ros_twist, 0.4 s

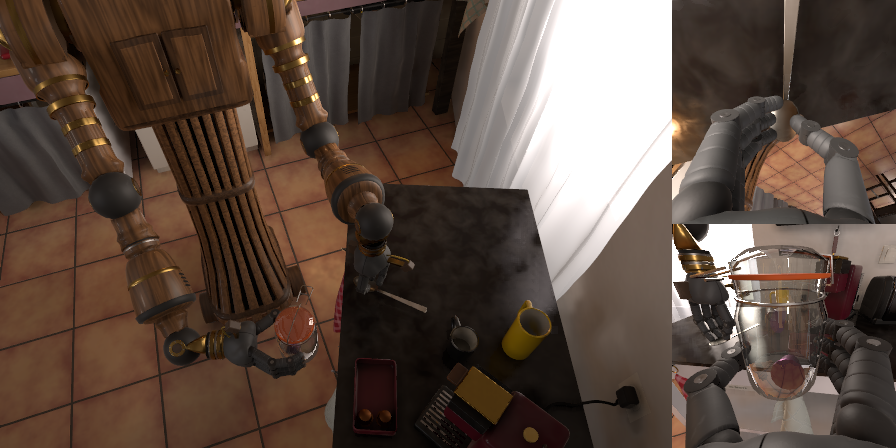R 686 98 1000, 28 96 -1, 96 -28 6, 74, tips 0 -49 145, 23 44 146, 0 42 146, -23 40 146. L 569 306 932, 1 0 -100, 70 -71 1, 15, tips 0 16 144, 23 -10 145, 0 -17 147, -23 -15 146. Camera 1067 69 1870, -58 18 -79, 32 95 -2

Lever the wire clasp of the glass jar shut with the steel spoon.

right_twist: {linear: {x: 0.000, y: 0.000, z: 0.000}, angular: {x: 0.00, y: 0.00, z: 0.00}}
right_gripper: {position: 0.059}
right_thumb: {thumb_x: 0.000, thumb_y: 0.000, thumb_z: 0.000}
right_index: {index_x: 0.000, index_y: 0.000, index_z: 0.000}
right_middle: {middle_x: 0.000, middle_y: 0.000, middle_z: 0.000}
right_ring: {ring_x: 0.000, ring_y: 0.000, ring_z: 0.000}
left_twist: {linear: {x: 0.000, y: -0.001, z: 0.003}, angular: {x: 0.00, y: 0.00, z: 0.00}}
left_gripper: {position: 0.000}
left_thumb: {thumb_x: 0.000, thumb_y: 0.000, thumb_z: 0.000}
left_index: {index_x: 0.000, index_y: 0.000, index_z: 0.000}
left_middle: {middle_x: 0.000, middle_y: 0.000, middle_z: 0.000}
left_ring: {ring_x: 0.000, ring_y: 0.000, ring_z: 0.000}
